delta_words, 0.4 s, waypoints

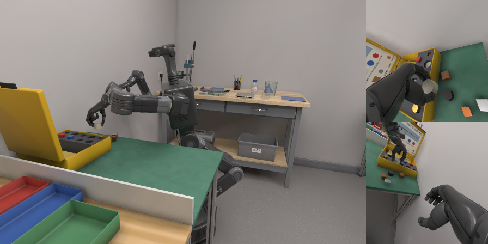R -432 325 1644, -14 96 -23, -72 -26 -64, 48, tips 15 15 124, 21 78 125, 4 79 125, -13 79 121, -27 81 109. L -481 397 1255, 1 100 0, 97 -1 26, 34, tips 15 -22 125, 24 -71 125, 7 -71 125, -10 -43 56, -22 -42 51. Base. Camera 1307, 1 29 96, 100 -2 0

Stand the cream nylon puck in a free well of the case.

R right 0 open 1t500500500i500500500m500500500r500499500l500499501 L left 85 down 2 near 18 cw 7 tipleft 1 close 15t501488498i499505499m500506498r500500500l501501501 B500500500
